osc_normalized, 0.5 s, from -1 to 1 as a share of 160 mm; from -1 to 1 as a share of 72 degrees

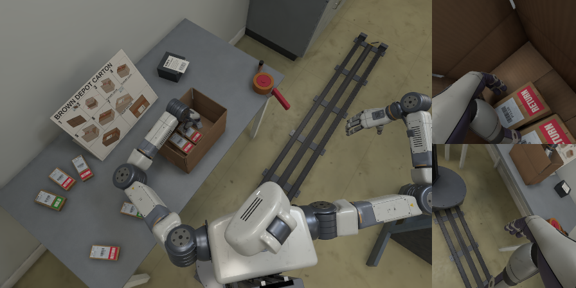R 380 -546 234, -4 -17 -98, 23 96 -17, 96, tips 15 -12 123, 21 106 124, 4 107 125, -12 107 122, -28 104 102. L 595 146 59, -21 23 -95, -65 70 31, 76, tips 15 -1 124, 24 -92 125, 6 -92 125, -10 -40 62, -21 -39 55. Base. Camera 8 160 1227, 39 -10 -92, -17 -98 3

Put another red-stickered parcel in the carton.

[0.000, 0.000, 0.000, 0.000, 0.000, 0.000, -1.00, 0.000, 0.000, 0.000, 0.000, 0.000, 0.000, 0.000, 0.000, 0.000, 0.000, 0.000, 0.000, 0.000, 0.000, 0.000, -0.001, 0.001, 0.182, 0.000, 0.000, 0.000, -0.58, 0.000, -0.006, 0.000, 0.000, 0.000, 0.000, 0.000, 0.000, 0.000, 0.001, 0.002, 0.013, -0.004, 0.003, 0.014, 0.000, 0.000, 0.000]
